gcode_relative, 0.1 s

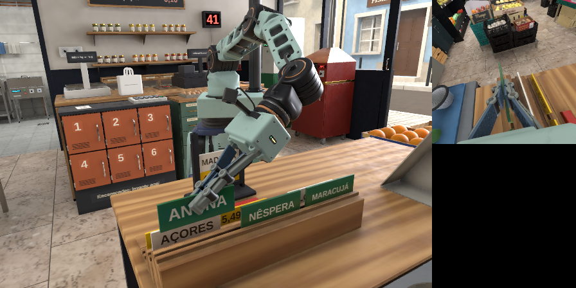R 792 -20 159, 39 -66 -64, -86 -51 -1, 4. Base. Camera 1234 43 391, -96 -7 -29, -6 100 -4

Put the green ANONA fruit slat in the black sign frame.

G91 G1 X-19.9 Y1.3 Z10.8 A0.1 B-0.2 C0.3 S0.0
